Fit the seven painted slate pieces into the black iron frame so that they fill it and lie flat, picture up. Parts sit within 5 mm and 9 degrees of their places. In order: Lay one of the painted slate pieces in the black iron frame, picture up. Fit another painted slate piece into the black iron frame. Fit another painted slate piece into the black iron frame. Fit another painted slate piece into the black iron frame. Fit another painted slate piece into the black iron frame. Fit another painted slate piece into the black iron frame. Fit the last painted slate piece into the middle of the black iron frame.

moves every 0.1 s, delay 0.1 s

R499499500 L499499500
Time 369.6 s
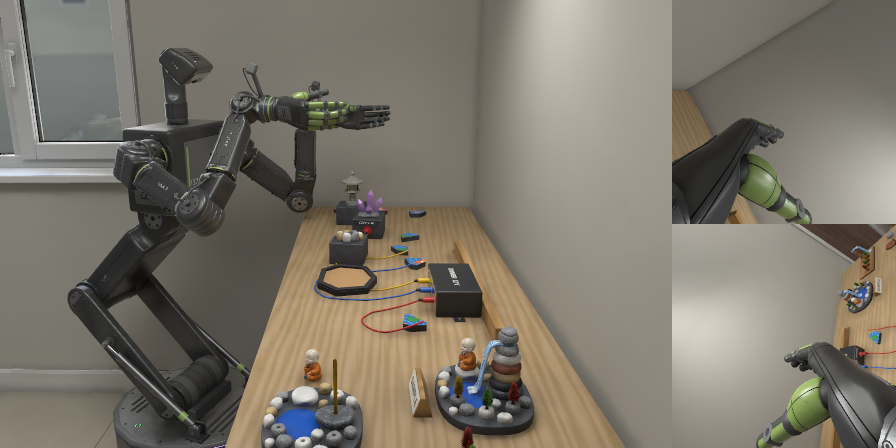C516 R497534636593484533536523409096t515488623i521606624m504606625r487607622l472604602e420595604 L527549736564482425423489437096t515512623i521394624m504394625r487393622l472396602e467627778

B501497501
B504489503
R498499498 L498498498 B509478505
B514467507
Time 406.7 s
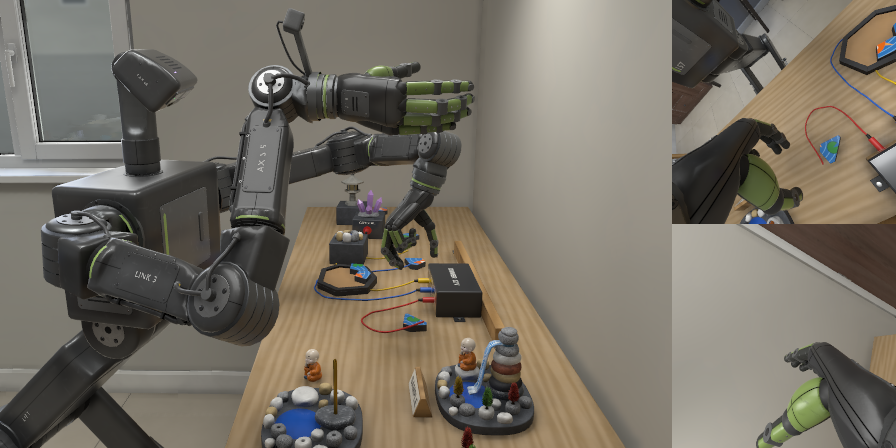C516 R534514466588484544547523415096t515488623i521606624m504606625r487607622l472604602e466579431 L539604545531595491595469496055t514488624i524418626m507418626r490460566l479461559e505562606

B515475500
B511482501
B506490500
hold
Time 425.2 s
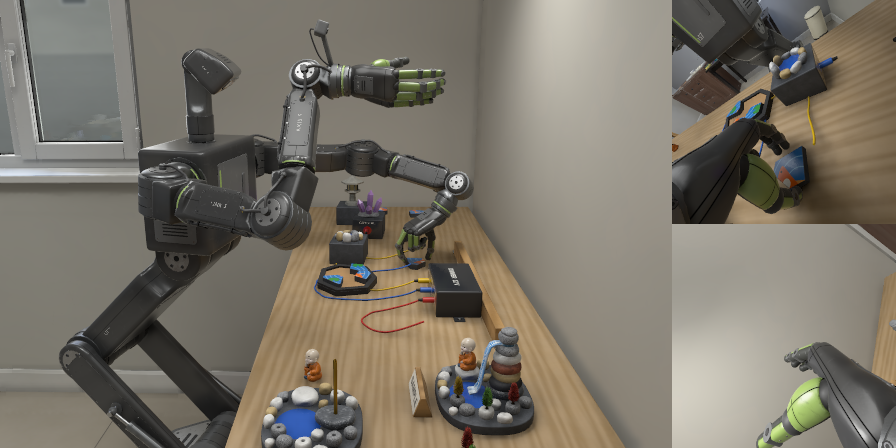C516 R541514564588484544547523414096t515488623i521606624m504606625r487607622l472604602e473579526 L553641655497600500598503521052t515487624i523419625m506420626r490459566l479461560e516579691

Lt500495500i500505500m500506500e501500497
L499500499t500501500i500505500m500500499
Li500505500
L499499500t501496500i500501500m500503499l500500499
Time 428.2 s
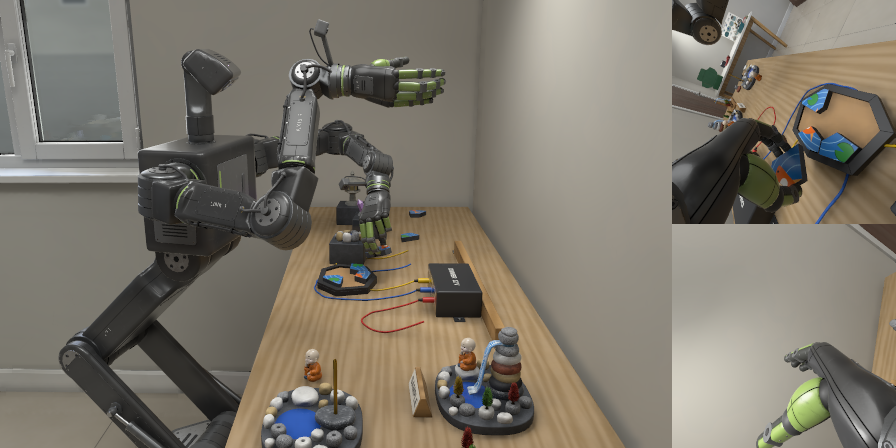C516 R540514564588484544547522414096t515488623i521606624m504606625r487607622l472604602e473579526 L524625628527595487536503593044t515484625i524425625m507425625r490458558l478459552e500570726

L475500478492479506500e505502493
L476502477495479510500e511511487
L477504475501476517500
L482509478506479519500
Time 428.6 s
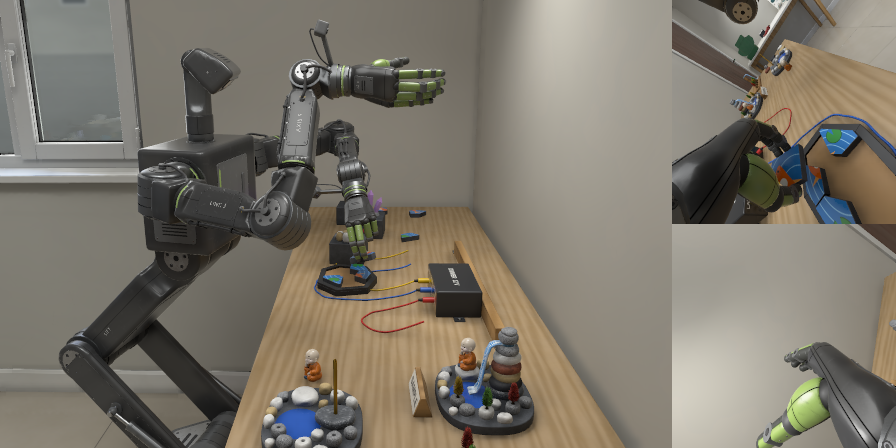C516 R540514564588484544547523414096t515488623i521606624m504606625r487607622l472604602e473579526 L513626618521596484503516599044t515484625i524425625m507425625r490458558l478459552e502570723

L491518487509489516500
L499520496507497510500
L500511500
L499502501501500501500
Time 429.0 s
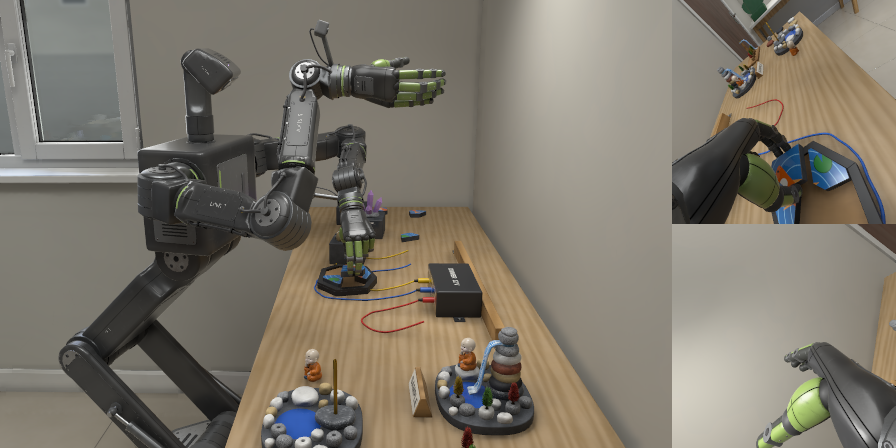C516 R541514563588484544547523414096t515488623i521606624m504606625r487607622l472604602e473579526 L508633612501600497481503598044t515484625i524425625m507425625r490458558l478459552e509572712

hold
hold
hold
L499501500
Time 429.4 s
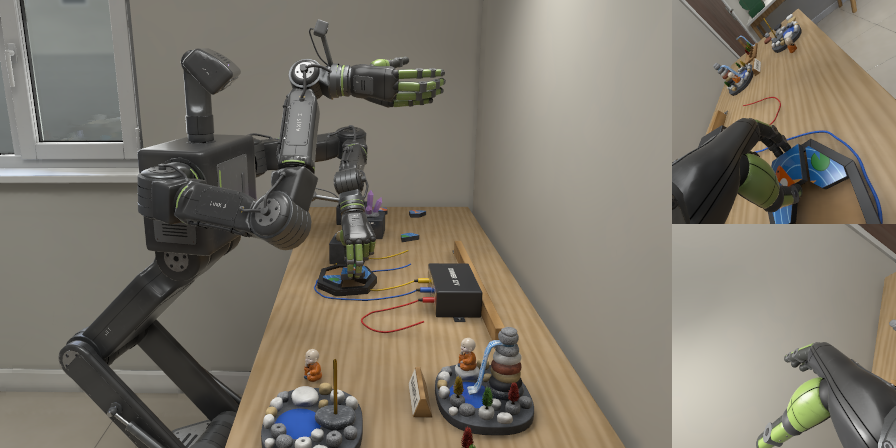C516 R540514564588484544547523414096t515488623i521606624m504606625r487607622l472604602e473579526 L508634613500600498481502598044t515484625i524425625m507425625r490458558l478459552e509572712

L499503500
L499504500
L499505500
L499505500
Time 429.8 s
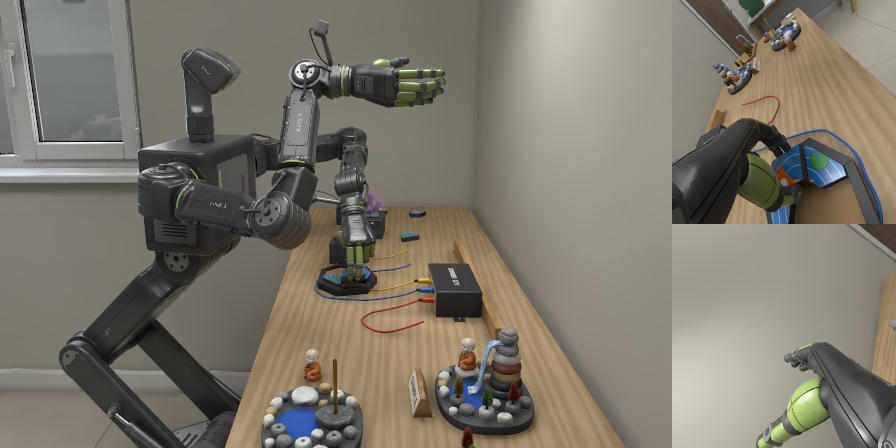C516 R540514564588484544547523414096t515488623i521606624m504606625r487607622l472604602e473579526 L508635613500600498481502598044t515484625i524425625m507425625r490458558l478459552e509573712

L498505500500499500500
L498504501
L499504500
hold
